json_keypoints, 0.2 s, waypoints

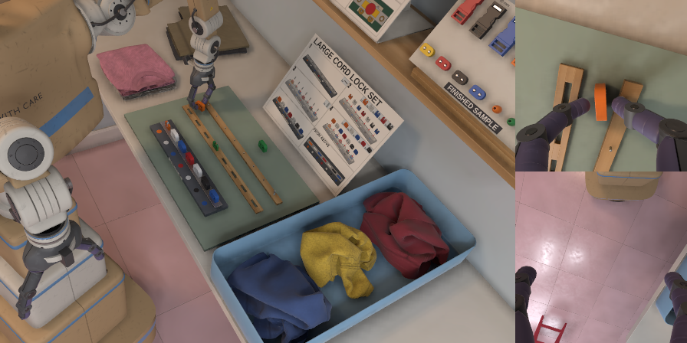R 388 -130 350, 0 0 -100, 0 100 0, 126, tips 0 -74 146, 0 74 147. L 13 626 36, 0 0 -100, 4 100 0, 21, tips 0 19 146, 0 -19 147. Base. Camera 812 -316 1153, -33 57 -75, 77 63 14
{"right": {"points": [388.3, -129.3, 469.7, 388.0, -202.7, 349.9, 388.0, -56.6, 349.6], "thumb": [0.0, -74.4, 146.1], "index": [0.0, 73.7, 146.7]}, "left": {"points": [12.9, 626.0, 155.8, 13.6, 646.2, 35.7, 11.9, 604.9, 35.9], "thumb": [0.0, 19.0, 145.8], "index": [0.0, -19.0, 147.0]}, "base": [0.0, 0.0, 0.000]}

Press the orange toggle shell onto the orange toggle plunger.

{"right": {"points": [388.1, -129.8, 469.7, 387.9, -203.0, 349.8, 388.0, -56.9, 349.6]}, "left": {"points": [12.4, 625.5, 155.8, 13.0, 645.7, 35.7, 11.3, 604.7, 35.8], "thumb": [0.0, 19.2, 145.8], "index": [0.0, -18.9, 147.0]}, "base": [0.2, 0.0, 0.000]}
